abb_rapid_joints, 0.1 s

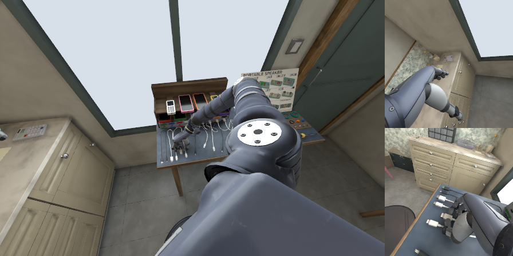R joints 63 67 -116 79 -16 38 94, 395 -337 0, -28 32 -91, 69 72 4, 4, tips 18 33 106, 18 60 108, 6 44 68, -10 41 60, -21 40 54. L joints 84 15 -50 88 45 -108 51, 608 60 454, 0 0 -100, -100 0 0, 96, tips 15 12 123, 21 -106 124, 4 -106 125, -13 -107 122, -28 -104 102. Torso joints 844. Base. Head -53 50. Camera 97 -61 691, 39 -51 -76, -79 -61 0
T_ROB_R: MoveAbsJ [63.0,66.6,-115.8,79.3,-15.8,38.1,94.5], vmax, fine, tool0;
T_ROB_R: g_MoveTo 3.8;
T_ROB_R: Set_thumb [18.1,32.9,106.2];
T_ROB_R: Set_index [18.3,59.7,108.1];
T_ROB_R: Set_middle [6.3,43.6,67.8];
T_ROB_R: Set_ring [-10.2,40.6,60.5];
T_ROB_R: Set_little [-21.3,40.3,54.4];
T_ROB_L: MoveAbsJ [84.0,15.3,-50.4,88.3,45.5,-107.9,50.6], vmax, fine, tool0;
T_ROB_L: g_MoveTo 96.0;
T_ROB_L: Set_thumb [15.1,12.0,123.1];
T_ROB_L: Set_index [21.1,-105.6,124.2];
T_ROB_L: Set_middle [4.0,-106.2,125.3];
T_ROB_L: Set_ring [-12.6,-106.9,121.5];
T_ROB_L: Set_little [-28.1,-104.4,102.2];
Set_torso [843.7];
Set_base [0.0,0.0,0.0];
Set_head [-52.6,49.7];

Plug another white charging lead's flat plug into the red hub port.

T_ROB_R: MoveAbsJ [61.4,65.0,-115.0,76.3,-14.5,39.2,93.1], vmax, fine, tool0;
T_ROB_R: g_MoveTo 0.6;
T_ROB_R: Set_thumb [17.4,34.2,105.2];
T_ROB_R: Set_index [19.0,55.9,106.2];
T_ROB_R: Set_middle [6.3,43.6,68.1];
T_ROB_R: Set_ring [-10.5,40.9,60.6];
T_ROB_R: Set_little [-20.8,40.3,54.2];
T_ROB_L: MoveAbsJ [84.0,15.1,-50.6,87.7,45.4,-107.7,50.4], vmax, fine, tool0;
Set_base [0.2,-0.1,0.0];
